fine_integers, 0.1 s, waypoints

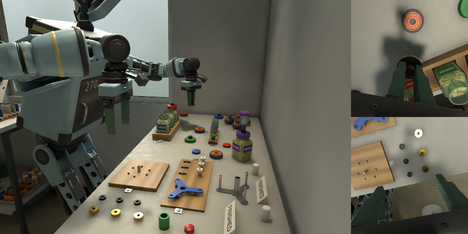R 388 -392 266, -1 1 -100, 0 -100 -1, 80. L 456 369 161, 1 0 -100, -60 -80 -1, 13. Base. Camera 706 -1026 494, -23 93 -28, 97 24 0
38775,-39159,26636,-31317,14,101,8000,45564,36856,16088,-29714,9989,-169,1320,0,0,0

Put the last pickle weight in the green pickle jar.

38810,-39173,26628,-31416,5,-15,8000,40239,33709,17133,-30539,7486,-69,696,19,8,-3
